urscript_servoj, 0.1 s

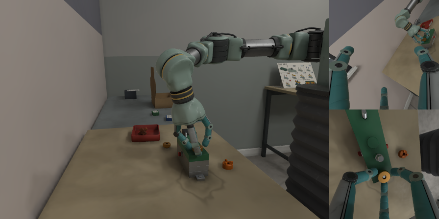R joints 91 13 -103 67 -111 114 61, 525 -88 89, -30 -8 -95, -67 72 15, 34, tips 0 -25 146, 22 13 146, -21 13 147. L joints -21 61 41 138 -97 44 -124, 417 309 325, 79 -61 -11, -61 -76 -21, 142, tips 0 82 147, 71 -41 147, -71 -41 147. Torso joints 424. Base. Camera 725 465 337, -18 -96 -23, -98 19 -2
servoj([1.5869, 0.2263, -1.7961, 1.1615, -1.9318, 1.9818, 1.0579]) # right
rq_move(193) # right
set_thumb([0.000, -0.025, 0.146]) # right
set_index([0.022, 0.013, 0.146]) # right
set_middle([-0.021, 0.013, 0.147]) # right
servoj([-0.3585, 1.0651, 0.7187, 2.4015, -1.6860, 0.7731, -2.1673]) # left
rq_move(0) # left
set_thumb([0.000, 0.082, 0.147]) # left
set_index([0.071, -0.041, 0.147]) # left
set_middle([-0.071, -0.041, 0.147]) # left
set_torso([0.424])
set_base([0.000, 0.000, 0.0000])

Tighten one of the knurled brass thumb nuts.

servoj([1.6658, 0.0862, -1.9869, 1.1271, -1.9443, 2.0249, 0.4497]) # right
rq_move(190) # right
set_thumb([0.000, -0.027, 0.146]) # right
set_middle([-0.023, 0.013, 0.146]) # right
servoj([-0.3584, 1.0653, 0.7192, 2.4031, -1.6872, 0.7732, -2.1653]) # left
set_base([0.000, 0.000, 0.0001])
